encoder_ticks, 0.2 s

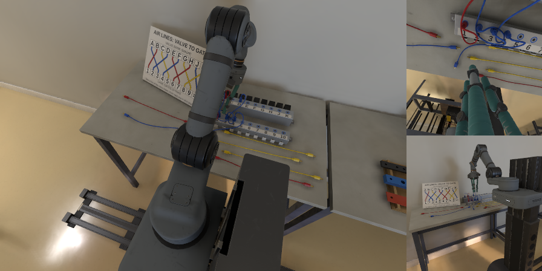R joints 85 8 38 90 -18 84 -84, 86 -477 168, 13 30 -94, -58 -75 -32, 30. Torso joints 838. Base. Camera -37 101 801, 19 -54 -82, -95 -32 0
3015,2144,2478,3067,1846,3005,1093,30,838,0,0,2048

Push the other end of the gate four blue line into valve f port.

3011,2117,2526,3061,1853,3043,1014,30,838,0,0,2048
